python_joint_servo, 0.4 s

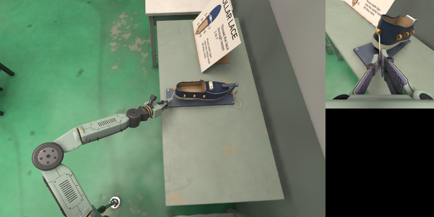R joints -80 115 110 108 -39 -8 85, 853 211 84, 87 -15 -47, 1 -95 31, 5. Torso joints 602. Base. Camera 532 -35 1024, 27 24 -93, 67 -74 0
arm.servo_j([-1.401, 2.009, 1.924, 1.882, -0.686, -0.145, 1.479])
arm.gripper.move(0.005)
torso.move(0.602)
base.move(0.000, 0.000, 0.000)

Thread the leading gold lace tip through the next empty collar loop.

arm.servo_j([-1.421, 1.916, 1.774, 2.016, -0.792, -0.531, 1.370])
arm.gripper.move(0.000)
torso.move(0.604)
